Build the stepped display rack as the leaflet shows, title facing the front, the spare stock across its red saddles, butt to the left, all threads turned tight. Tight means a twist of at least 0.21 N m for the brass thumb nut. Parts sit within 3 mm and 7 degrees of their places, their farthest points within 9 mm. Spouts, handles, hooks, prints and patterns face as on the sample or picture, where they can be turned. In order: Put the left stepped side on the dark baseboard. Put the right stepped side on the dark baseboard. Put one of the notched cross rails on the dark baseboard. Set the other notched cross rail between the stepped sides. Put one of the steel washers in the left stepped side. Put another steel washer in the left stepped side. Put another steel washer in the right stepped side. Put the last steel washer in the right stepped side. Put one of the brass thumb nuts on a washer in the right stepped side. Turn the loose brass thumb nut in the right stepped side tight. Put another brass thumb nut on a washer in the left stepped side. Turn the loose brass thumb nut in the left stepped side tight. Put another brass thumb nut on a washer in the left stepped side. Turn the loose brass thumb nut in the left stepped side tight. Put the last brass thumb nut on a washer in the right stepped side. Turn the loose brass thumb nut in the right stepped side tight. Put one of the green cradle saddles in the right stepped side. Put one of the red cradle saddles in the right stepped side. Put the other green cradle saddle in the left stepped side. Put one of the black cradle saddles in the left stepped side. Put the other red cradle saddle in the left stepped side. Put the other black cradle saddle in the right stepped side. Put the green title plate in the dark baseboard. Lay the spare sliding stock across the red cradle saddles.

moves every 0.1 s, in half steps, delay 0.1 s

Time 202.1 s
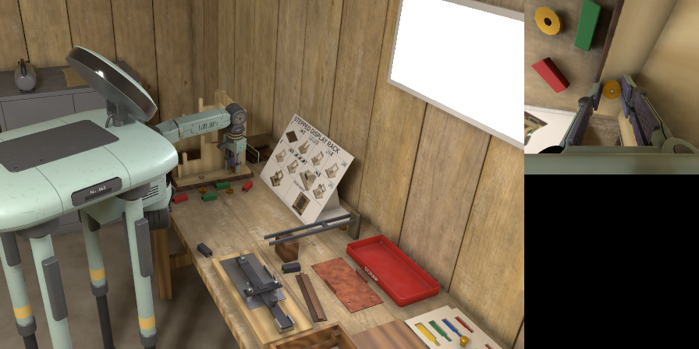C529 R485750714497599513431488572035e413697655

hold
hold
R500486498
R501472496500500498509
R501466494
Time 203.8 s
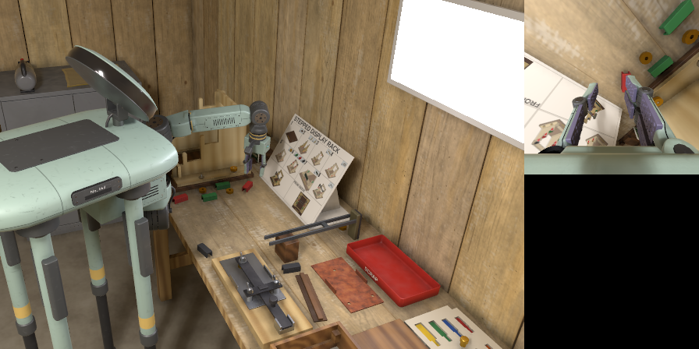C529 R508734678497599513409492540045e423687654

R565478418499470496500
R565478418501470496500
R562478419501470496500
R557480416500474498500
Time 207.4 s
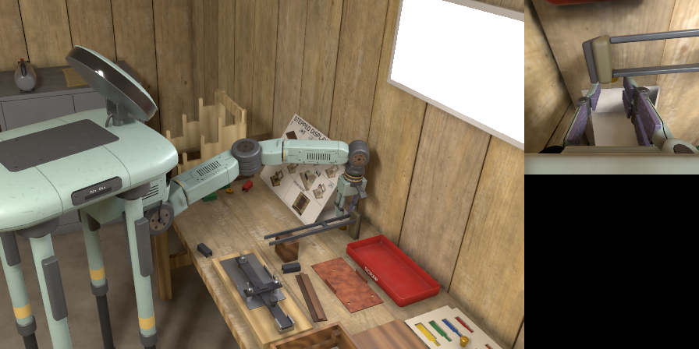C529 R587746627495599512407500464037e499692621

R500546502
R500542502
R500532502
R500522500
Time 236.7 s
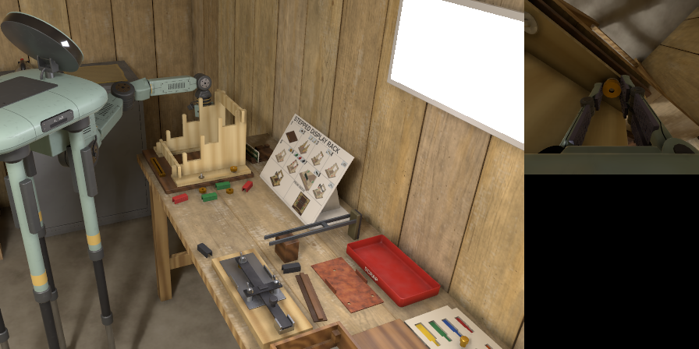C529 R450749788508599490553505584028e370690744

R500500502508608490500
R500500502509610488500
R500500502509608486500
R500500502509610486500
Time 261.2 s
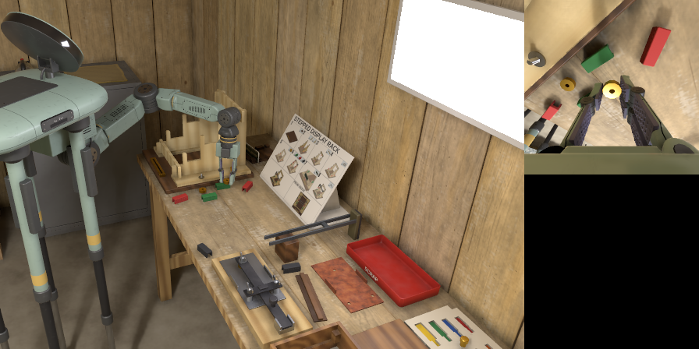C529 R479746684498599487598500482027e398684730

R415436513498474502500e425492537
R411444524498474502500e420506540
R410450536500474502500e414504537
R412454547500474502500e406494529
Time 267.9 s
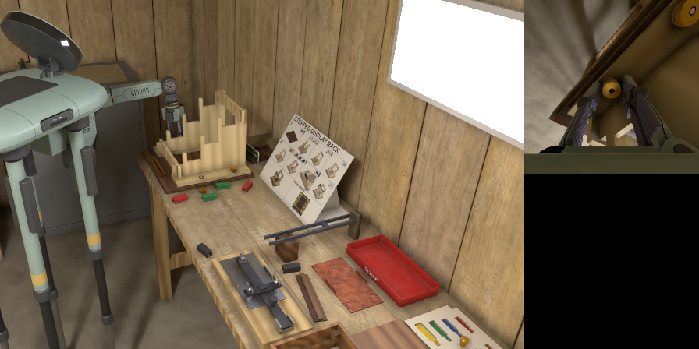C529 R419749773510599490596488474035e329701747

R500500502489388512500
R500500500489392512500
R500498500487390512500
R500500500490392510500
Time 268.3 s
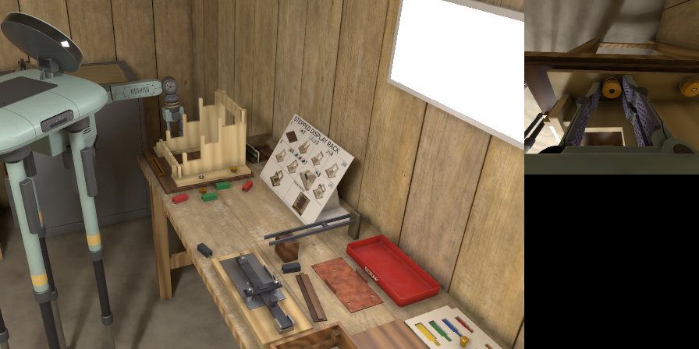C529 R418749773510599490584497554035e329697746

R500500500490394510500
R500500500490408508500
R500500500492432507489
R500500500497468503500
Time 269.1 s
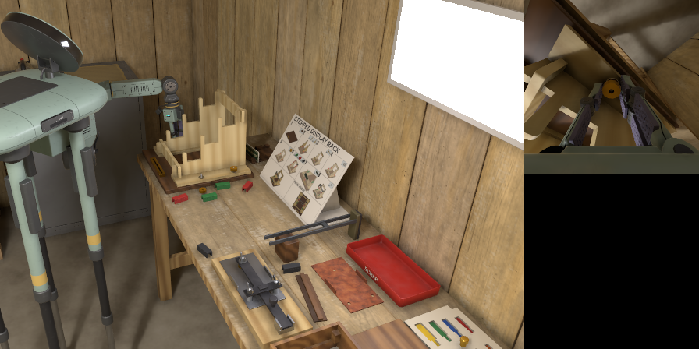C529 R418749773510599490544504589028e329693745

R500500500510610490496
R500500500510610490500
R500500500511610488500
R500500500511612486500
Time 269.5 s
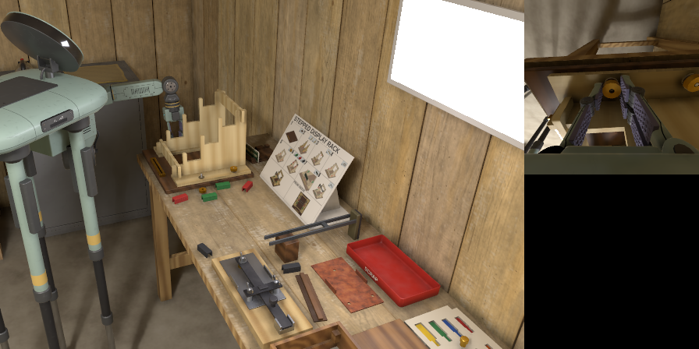C529 R418749773509599490596494529028e329698746

R500500500511610486500
R500500500513612486505
R500500500513612488500
R500500500511610488500
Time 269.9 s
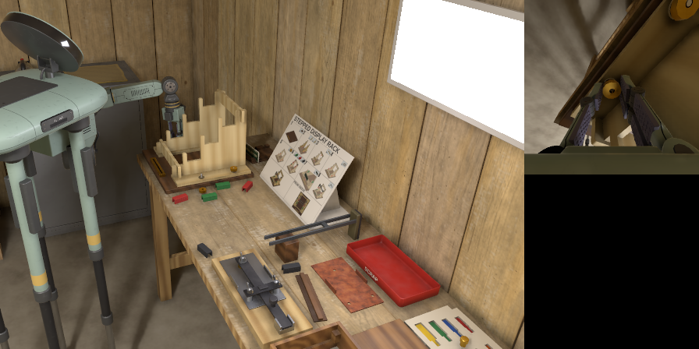C529 R418749773510599491585487448028e329702747

R500500500509606488500
R500500500508592490500e502522502
R500500500508570493500
R500500500505540497500
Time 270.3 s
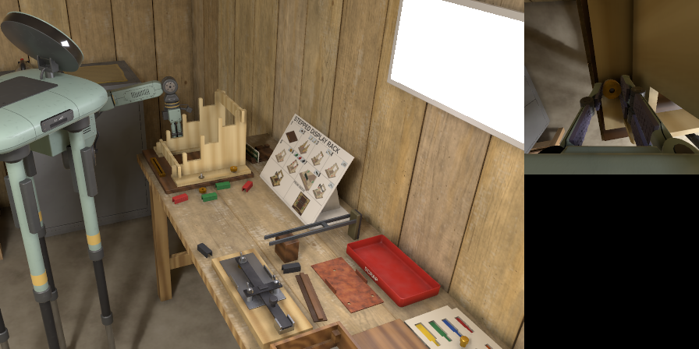C529 R418749773510599490528488405028e330706747

hold
hold
hold
R500500500500492500510
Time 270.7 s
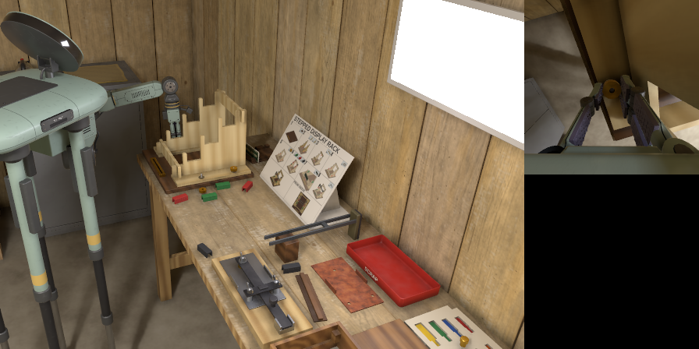C529 R418749773510599490517489402028e330706748

R500500500498478502507
R500500500495444505500
R500500500490410508500
R498500500490392510500
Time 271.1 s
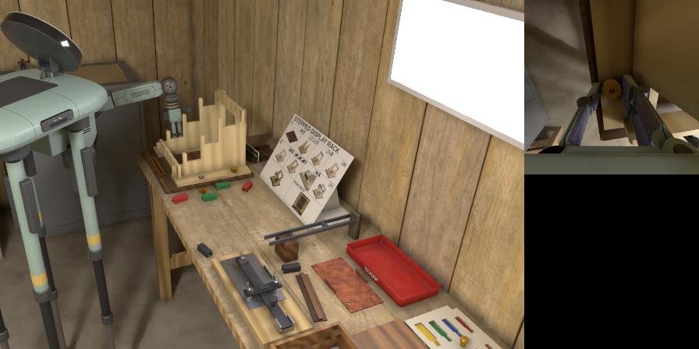C529 R419749773510599490546487412035e330706747

R500500500490392510500
R500500500487388512500
R500500500487388512500
R500500500489392512500
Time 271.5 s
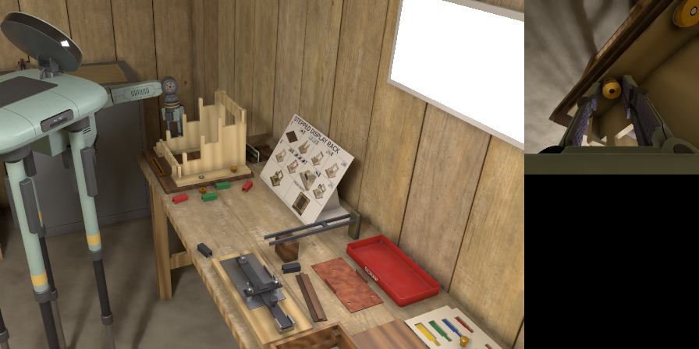C529 R418749773510599490596488475035e329702747

R500498500490390510500e497486497
R500500500490390510500
R498500500487390512500
R500500500487390512500
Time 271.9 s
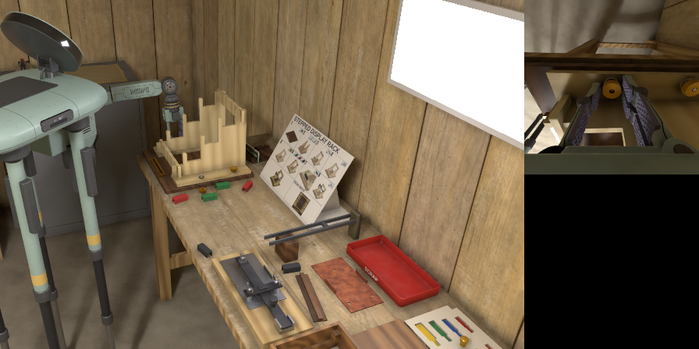C529 R418749773510599490584497554035e329698746

R500500500490394510500
R500498500492408509500
R500500500492430507490
R500500500497468503500
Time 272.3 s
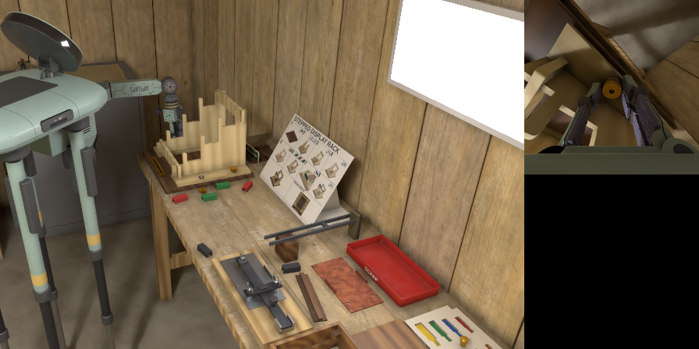C529 R418749773510599490528507596035e328692745

R500500500500508500500
R500500500505554495500
R500500500510590490500
R500500500511608488495e499532506
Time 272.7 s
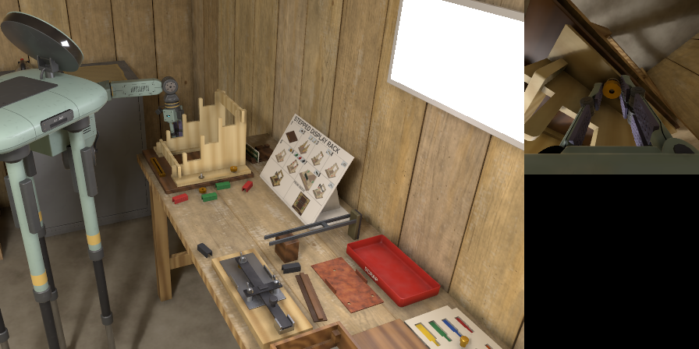C529 R418749773510599490544505590028e329692745

R500500500511610488500
R502500500513612488500
R502498500513612488500
R500498500511610488500
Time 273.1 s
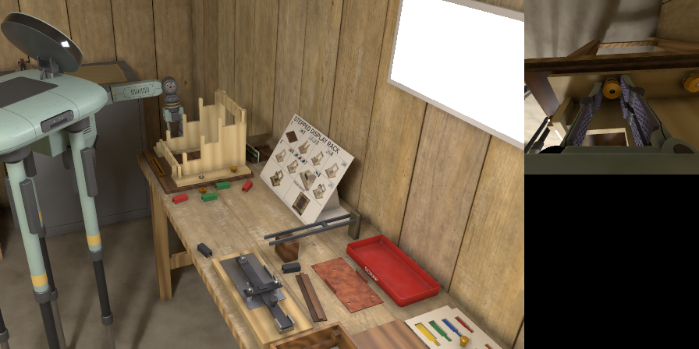C529 R418749773509599490596494528028e329698746

R500498500511608486500
R500498500511610486500
R500500498511612488500
R500500498509610488500
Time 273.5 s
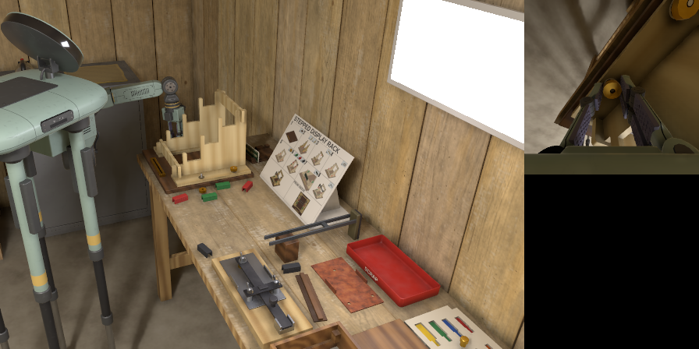C529 R418749773509599491585487449028e329702747

R500500498509608488500
R500500498508590490500e500524502
R500500498506568493510
R500500498503532497507
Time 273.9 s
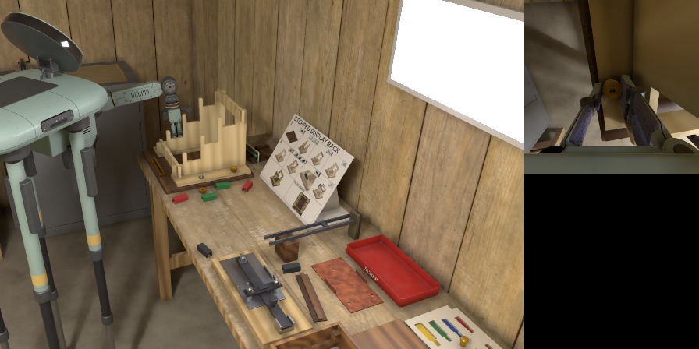C529 R418749773510599491528488405028e329706747

R500500498498494502500
R500500500493446505500
R500500500490408508500
R498500500489392512500
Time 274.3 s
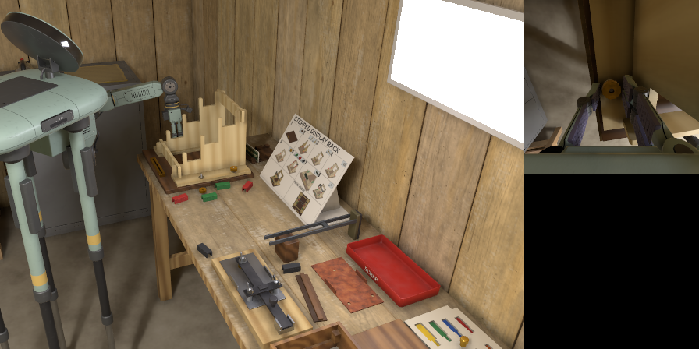C529 R419749773510599490545486412035e330706747

R500500500489392512500
R500500500489390512500
R500500500490390510500
R500500500490388510500
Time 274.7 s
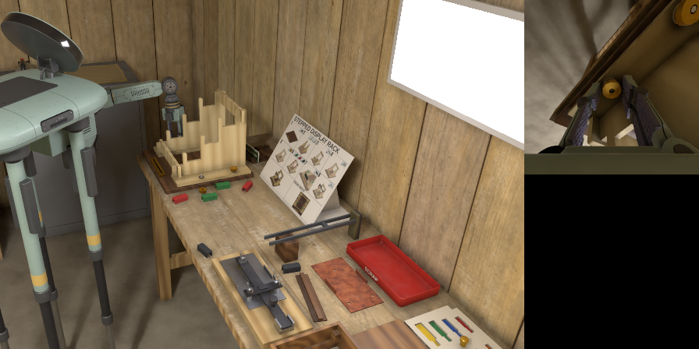C529 R419749773510599490596488474035e329702747

R500498500488392510500
R500500500487392512500e502486498
R498500502489392512500
R500500500490390510500
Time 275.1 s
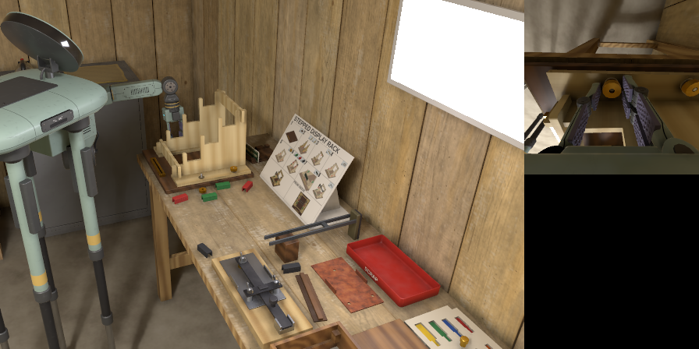C529 R419749773510599490584497553035e329698746

R500500500490392510500
R500500500490410508500
R500500500492432507500
R500498500495462505500
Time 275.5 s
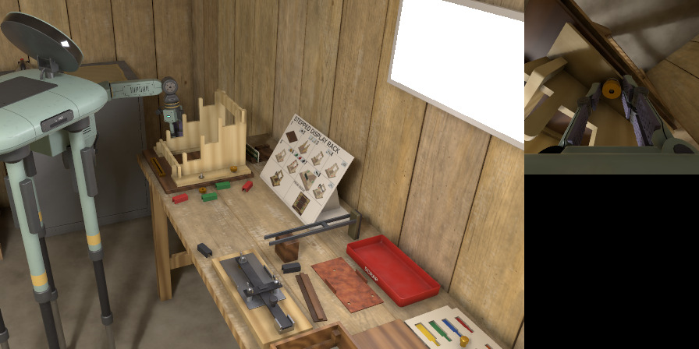C529 R418749773510599490527507596035e328693745

R500500500498486502500
hold
hold
R500500500502508498489
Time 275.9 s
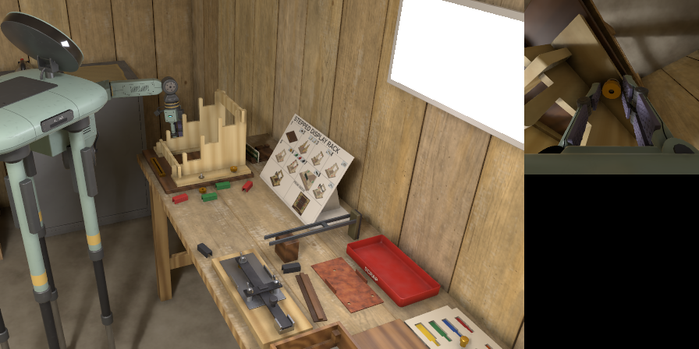C529 R418749773510599490516508598035e329692745

R500500500502522498500
R500500500505556495500
R500500498508592491500
R500500498511608488500e499530506
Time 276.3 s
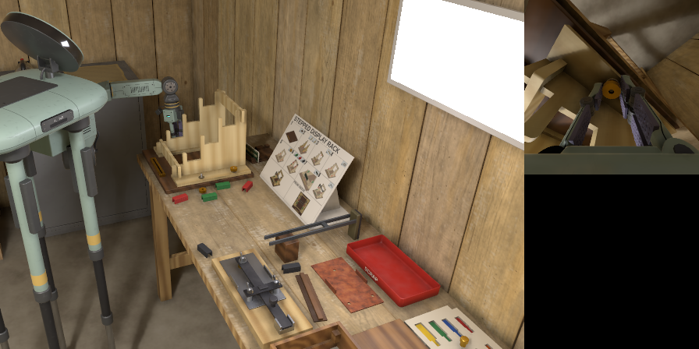C529 R418749773510599490545504589028e329693745

R500500498511610488496
R500500498513612488500
R500498498513610488500
R500498498511610488500
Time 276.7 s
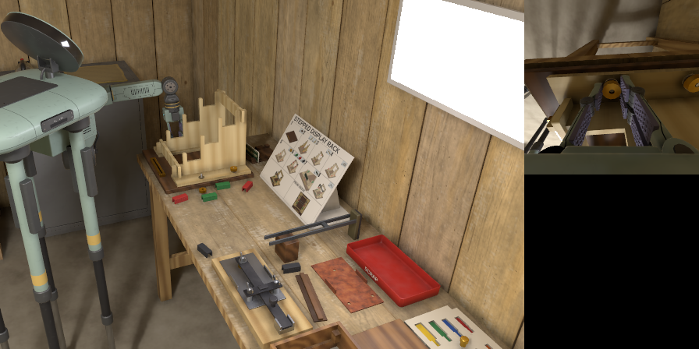C529 R418750773510599490596493528028e329698746

R500498498511610488500
R500500498511610488500
R500500500511612488505e498524502
R498500500511612488500
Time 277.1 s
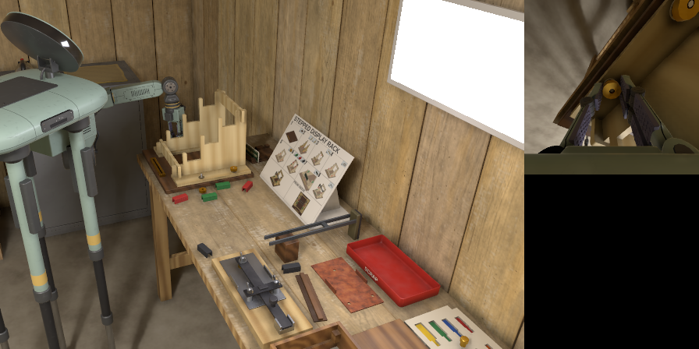C529 R419749773509599491585487449028e329702747

R498500500509606488500
R498500500508590491500
R500500500508570493510
R500500500503532497507
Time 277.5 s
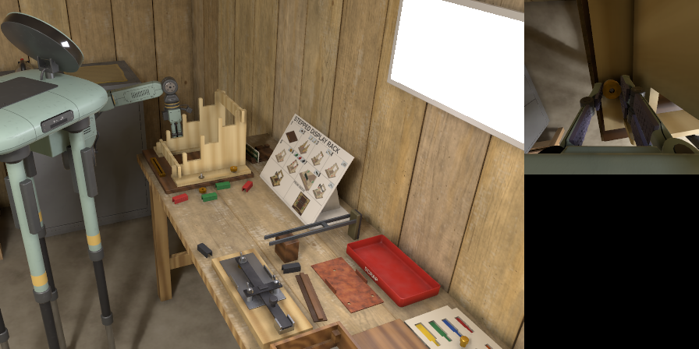C529 R418750773510599490528488405028e329706747

R500500500498494500500
R500500500495446505500
R500500500492410510500e500494500
R500500500490394510500
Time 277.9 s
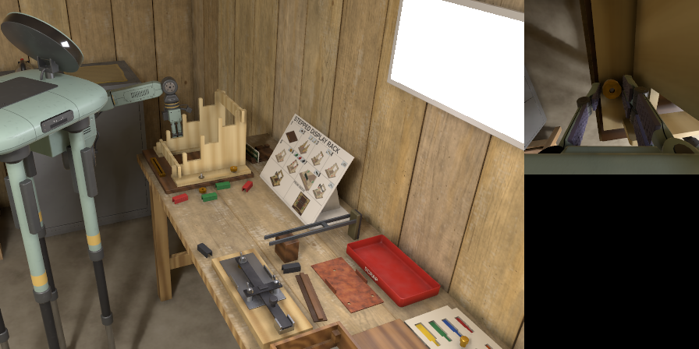C529 R418749773510599490546487412035e329706747

R500500500488392510500
R500500500487388512500
R500500500489390512500
R500500500489390512500
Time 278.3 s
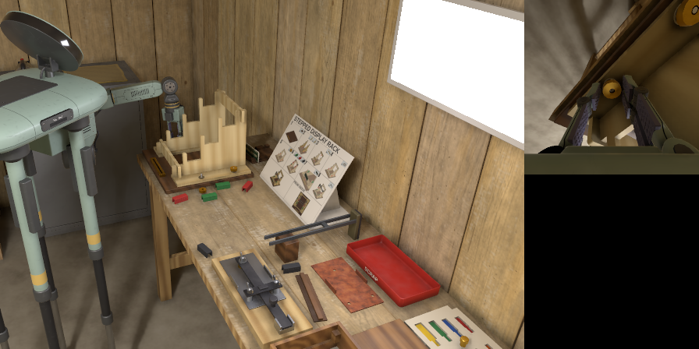C529 R418749773510599490596488474035e329703747

R498500500490390510500
R500498500490392510500
R500500500487390512500
R500500500488390510500
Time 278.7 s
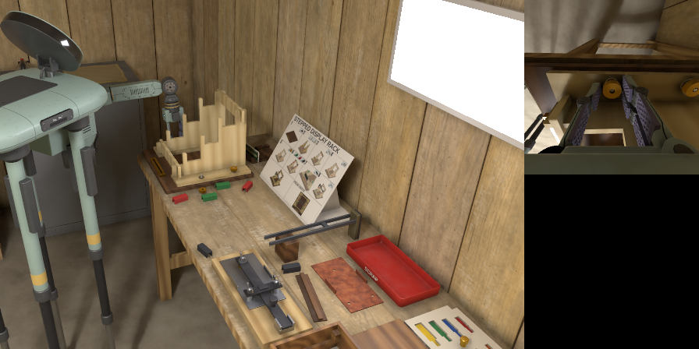C529 R418749773510599490584497553035e328698746

R500500500490392510500
R500498500490408510500
R500500500492430507490
R500500500497468503500
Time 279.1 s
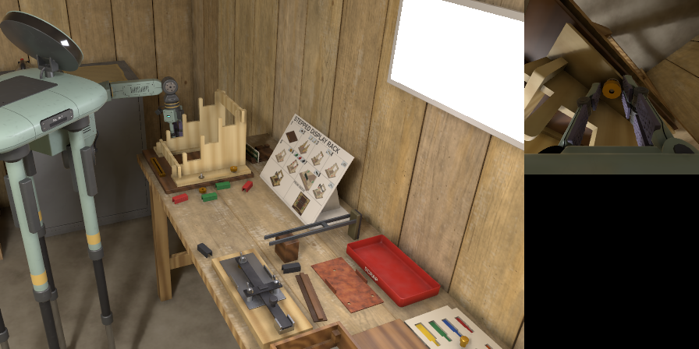C529 R418749773510599490527507596035e329693745

R500500500500508500500
R502500500505554495500e503522505
R500500500510590490495
R500500500511608488500
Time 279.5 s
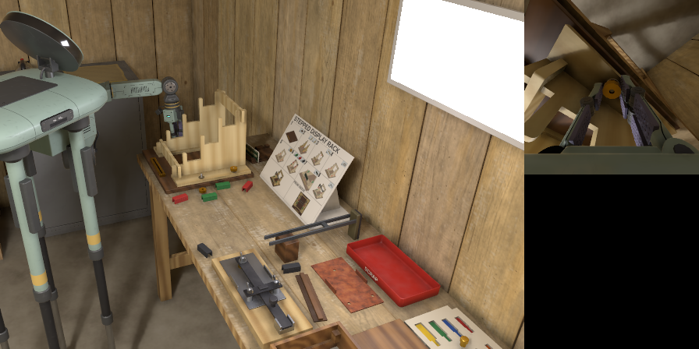C529 R418750773510599490544505590028e329694746

R502500500511612488500
R502498500513612488500
R502498498513612486500
R500498498511612486500
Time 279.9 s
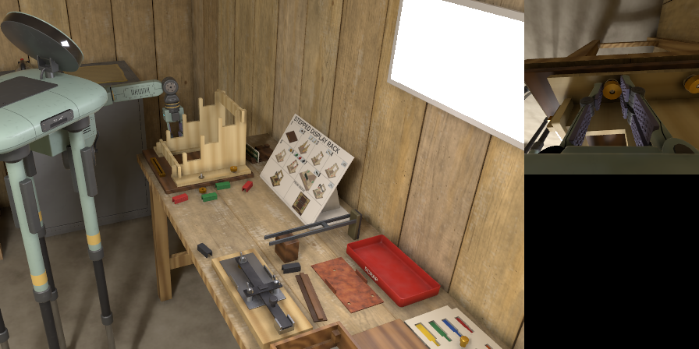C529 R418750773509599490596494528028e329699746

R500498498511608488500
R500498498511610488500
R500498498511612488500
R500498498509608488500e500526502
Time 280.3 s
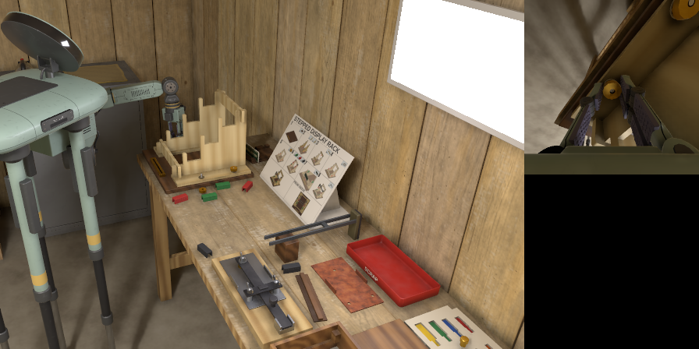C529 R418750773509599491585487448028e329702747

R500498498509606488500
R500500498506592489500
R498500498506572491500
R498500498503542497500
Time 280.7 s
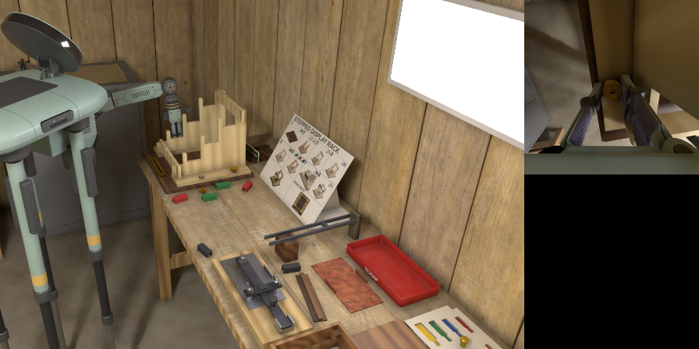C529 R419750773510599490529488405028e330706747

hold
R498498498500502500500
hold
hold
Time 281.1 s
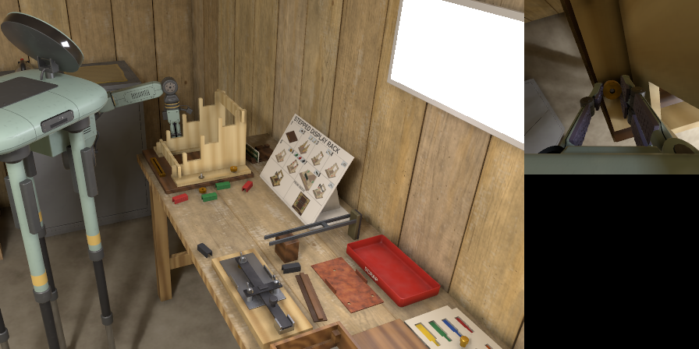C529 R419750773510599491516489402028e330707748

R498500498498492502510
R498500498497478503507
R498498498492442507500
R500498500490408510500
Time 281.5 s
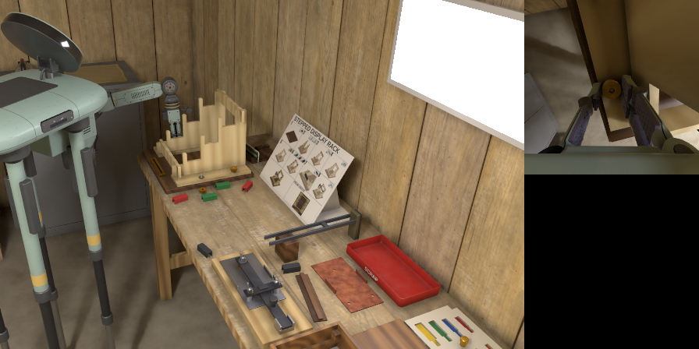C529 R418750773510599490528488405035e329707747

R500500502490392510500
R500502500490390510500
R498500500487390512500e497488497
R500500500487390512500
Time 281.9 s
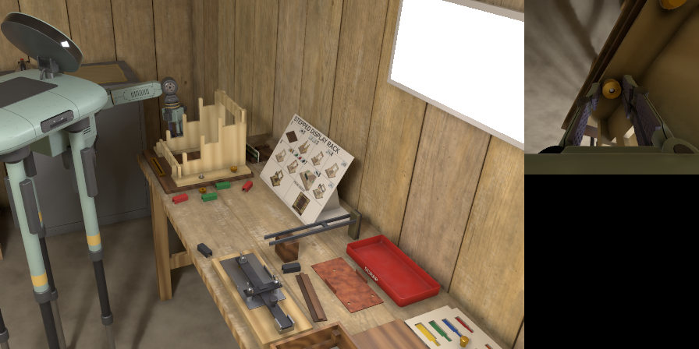C529 R418750773510599490588486454035e329703747

R500500500489388512500
R500498500489390512500
R500500500490390510500
R500500500490390510500e498482498
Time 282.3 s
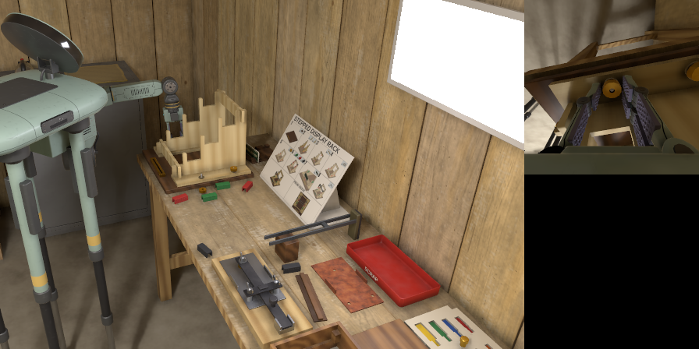C529 R418749773510599490594494535035e329699746

R500500500488390510500
R500500500488394510500
R500500500490410510500
R500500500494432507490
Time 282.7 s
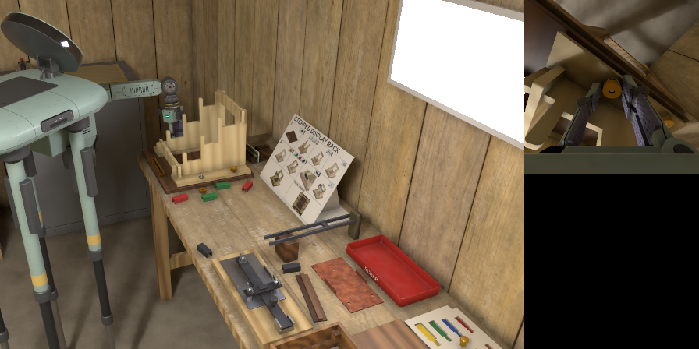C529 R418750773510599490540505591035e328695746

R500500500497468503500
R500500500500508500500
R500500500505554495500
R500500500510590490500e499528506
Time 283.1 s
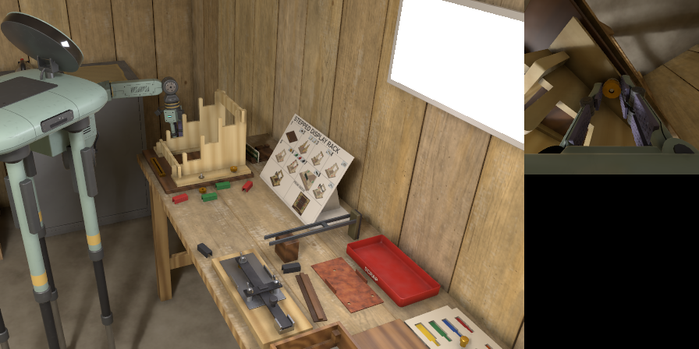C529 R419750773510599490528507596028e329693745

R500500500511608488495
R500500500510610490500
R500500500513612488500
R500500502513612486500
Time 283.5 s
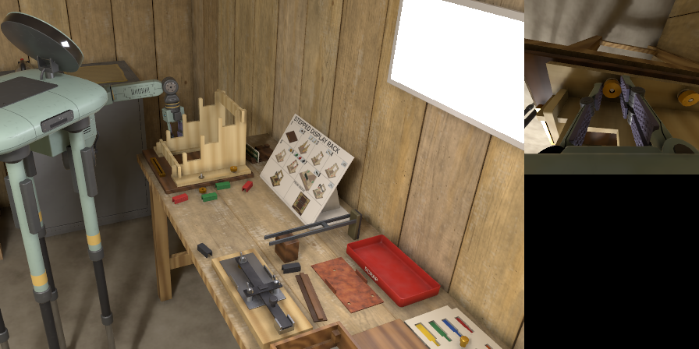C529 R418750773509599490588497547028e329698746

R500500502511610486500
R500500502511612488500
R500500500511610488500
R500500500511608488500
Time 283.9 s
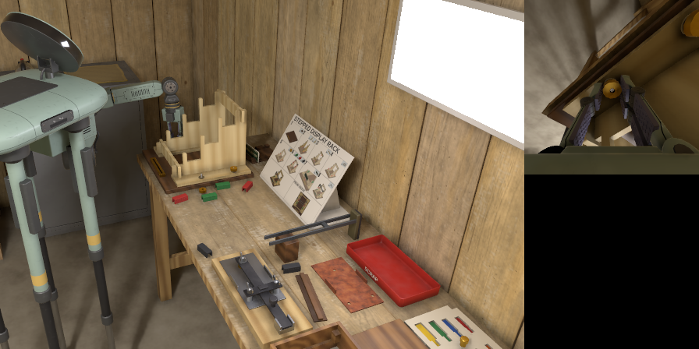C529 R418750773509599490594488467028e329702747

R502500500511610486500
R502500500511606488500e502522502
R502498500508590490500
R500498500506568493510
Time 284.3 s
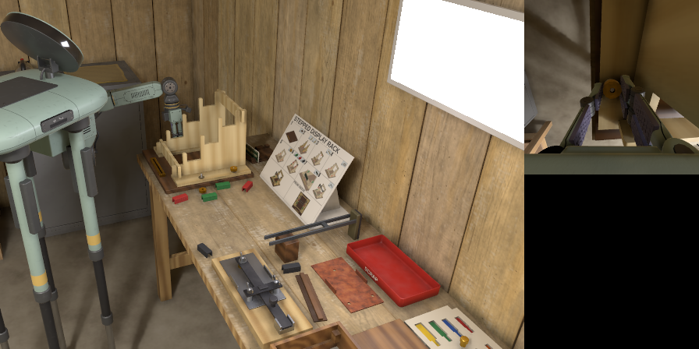C529 R418750773510599491541487410028e329706747

R500498500503532497507
R500498498500494500500
R500500498495446505500
R500502500490410508500
